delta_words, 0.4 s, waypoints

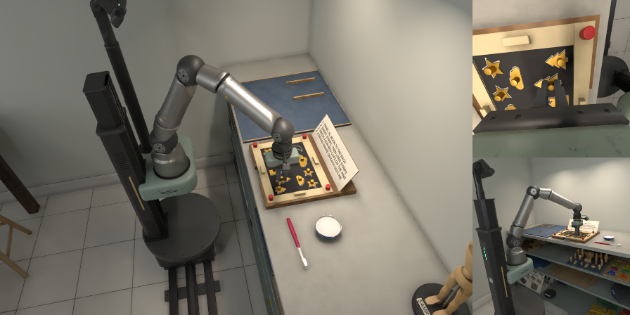R 88 971 852, 0 100 0, -99 0 -15, 11. Base. Camera 1010, -6 71 70, 100 8 0

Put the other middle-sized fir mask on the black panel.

R down 1 tipaway 0 open 21 B500500500
